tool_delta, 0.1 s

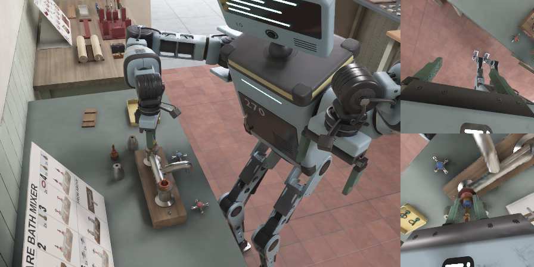R -121 720 868, 0 100 0, -6 0 -100, 27. L 295 508 532, 0 100 0, -62 0 79, 110. Base. Camera 850, 3 62 79, 100 -5 0

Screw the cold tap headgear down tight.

R501501500500500503473 L500500500 B500500500
